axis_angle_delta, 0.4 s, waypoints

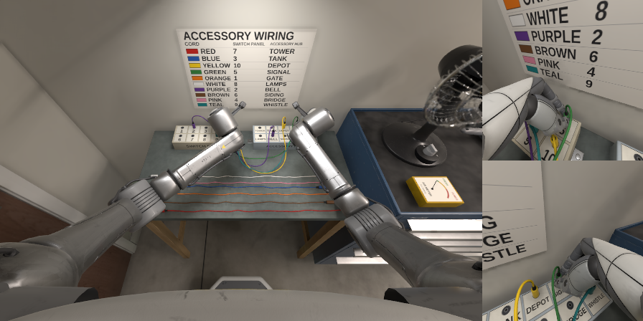R 767 -242 78, 37 35 -86, 70 -72 1, 0, tips 17 39 134, 18 60 136, 7 48 68, -11 46 61. L 766 55 77, 36 -35 -86, -70 -71 0, 0, tips 17 -40 134, 18 -61 136, 7 -48 68, -11 -46 61. Base. Head 0 54. Camera 127 -1 703, 58 0 -81, 0 -100 0

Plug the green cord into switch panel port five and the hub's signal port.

right position: -0.1 0.0 -1.7; rotation: 0.18 0.98 -0.08 0.4; gripper: 0.0; thumb: 0.4 3.3 -1.6; index: 0.7 -3.5 -1.9; middle: 0.0 0.0 0.0; ring: 0.0 0.1 -0.1
left position: -0.1 0.0 -1.7; rotation: 0.16 0.99 0.04 0.3; thumb: 0.4 -3.4 -1.6; index: 0.6 3.5 -1.9; middle: 0.0 0.1 0.0; ring: 0.0 0.1 -0.1
base: 0.0 0.0 0.0
head: 0.2 0.0
